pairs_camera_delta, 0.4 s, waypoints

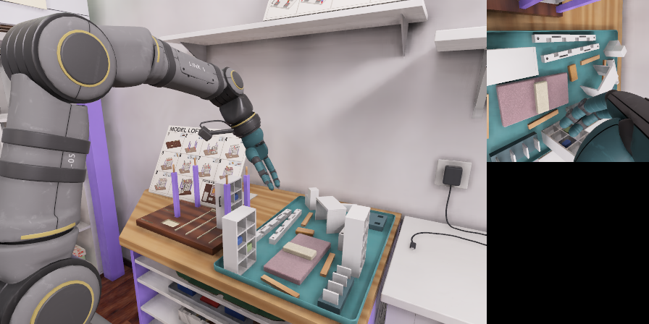R 56 42 627, 36 87 -34, 35 21 91, 51, tips 12 8 105, 20 71 106, 5 71 105. Base. Camera 438, -2 -97 -26

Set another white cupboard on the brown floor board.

position x=+48 y=+0 z=-6 rotation rx=+11.5 ry=+26.0 rz=+4.7 thumb thumb_x=+0 thumb_y=+0 thumb_z=+0 index index_x=+0 index_y=+0 index_z=+0 middle middle_x=+0 middle_y=+0 middle_z=+0 | base forward=+0 left=+0 turn_left=+0.0
